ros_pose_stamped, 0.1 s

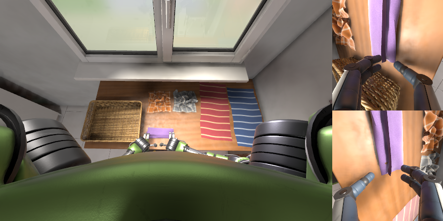R 236 -39 42, 60 0 -80, 80 -5 60, 58, tips 0 -38 145, 12 37 147, -12 37 146. L 239 147 41, 59 0 -81, -81 6 -59, 26, tips 0 22 146, 12 -21 147, -12 -21 147. Base. Head 0 69. Camera 87 1 1027, 36 0 -93, 0 -100 0
right_pose: {position: {x: 0.2365, y: -0.0392, z: 0.0418}, orientation: {x: 0.690, y: 0.653, z: 0.227, w: 0.217}}
right_gripper: {position: 0.0580}
right_thumb: {thumb_x: 0.0000, thumb_y: -0.0382, thumb_z: 0.1453}
right_index: {index_x: 0.0115, index_y: 0.0372, index_z: 0.1468}
right_middle: {middle_x: -0.0115, middle_y: 0.0367, middle_z: 0.1462}
left_pose: {position: {x: 0.2393, y: 0.1470, z: 0.0413}, orientation: {x: -0.652, y: 0.691, z: -0.214, w: 0.226}}
left_gripper: {position: 0.0262}
left_thumb: {thumb_x: 0.0000, thumb_y: 0.0223, thumb_z: 0.1458}
left_index: {index_x: 0.0115, index_y: -0.0212, index_z: 0.1471}
left_middle: {middle_x: -0.0115, middle_y: -0.0208, middle_z: 0.1468}
base: {forward: 0.0000, left: 0.0000, turn_left: 0.000}
head: {pan: -0.001, tilt: 1.200}

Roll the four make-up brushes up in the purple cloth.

right_pose: {position: {x: 0.2313, y: -0.0400, z: 0.0588}, orientation: {x: 0.705, y: 0.667, z: 0.175, w: 0.168}}
right_gripper: {position: 0.0607}
right_thumb: {thumb_x: 0.0000, thumb_y: -0.0391, thumb_z: 0.1453}
right_index: {index_x: 0.0115, index_y: 0.0384, index_z: 0.1468}
right_middle: {middle_x: -0.0115, middle_y: 0.0378, middle_z: 0.1462}
left_pose: {position: {x: 0.2303, y: 0.1531, z: 0.0604}, orientation: {x: -0.665, y: 0.705, z: -0.171, w: 0.180}}
left_gripper: {position: 0.0265}
left_thumb: {thumb_x: 0.0000, thumb_y: 0.0224, thumb_z: 0.1457}
left_index: {index_x: 0.0115, index_y: -0.0214, index_z: 0.1471}
left_middle: {middle_x: -0.0115, middle_y: -0.0214, middle_z: 0.1468}
base: {forward: 0.0001, left: 0.0000, turn_left: 0.000}
